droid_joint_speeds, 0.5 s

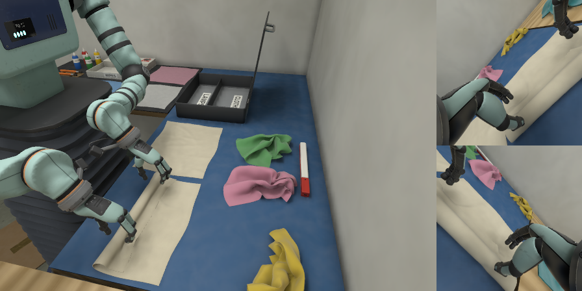R joints 7 53 -42 119 29 -71 78, 363 -250 47, 0 0 -100, 100 3 0, 38, tips 12 14 104, 18 65 105, 4 65 105. L joints 31 3 -66 90 25 -108 111, 358 -69 47, 1 1 -100, -100 -4 -1, 38, tips 13 -14 105, 18 -65 105, 3 -65 105. Torso joints 355. Base. Camera 662 -528 527, -21 79 -58, 97 25 0

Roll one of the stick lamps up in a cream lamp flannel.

[-0.31, -0.07, 0.05, 0.04, -0.78, 0.35, 0.13, 0.42, 0.000, -0.006, 0.000, 0.000, 0.006, 0.000, 0.000, 0.006, 0.000, -0.07, 0.02, -0.25, 0.02, -0.45, 0.03, 0.24, 0.43, 0.000, 0.005, 0.000, 0.000, -0.006, 0.000, 0.000, -0.006, 0.000, 0.001, 0.000, 0.000, 0.000]
